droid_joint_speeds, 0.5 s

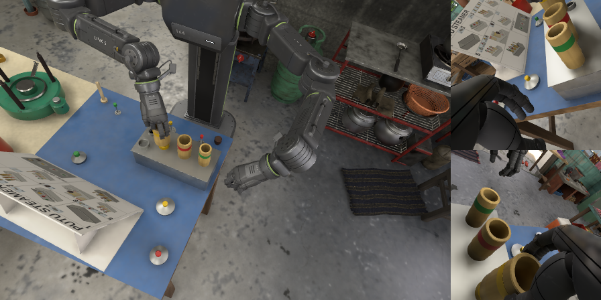R joints 96 21 -89 96 73 -64 41, 537 52 185, 0 0 -100, 77 64 -1, 42, tips 12 10 105, 20 65 105, 5 65 105, -9 36 47, -18 35 43. L joints 92 52 -91 63 122 -71 -60, 605 321 152, 0 0 -100, -42 91 0, 32, tips 13 -17 105, 20 -62 105, 5 -62 105, -8 -34 56, -18 -33 50. Torso joints 636. Base. Camera 929 285 805, -53 -5 -84, -30 94 14

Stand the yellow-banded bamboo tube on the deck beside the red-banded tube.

[0.01, -0.01, -0.02, -0.01, 0.00, 0.01, 0.00, 0.66, 0.003, 0.000, 0.000, 0.000, 0.000, 0.000, 0.000, 0.000, 0.000, 0.000, 0.000, 0.000, 0.000, 0.000, 0.000, 0.00, 0.00, 0.00, 0.00, 0.00, 0.00, 0.00, 0.60, 0.000, 0.000, 0.000, 0.000, 0.000, 0.000, 0.000, 0.000, 0.000, 0.000, 0.000, 0.000, 0.000, 0.000, 0.000, 0.000, 0.000, 0.000, 0.000]
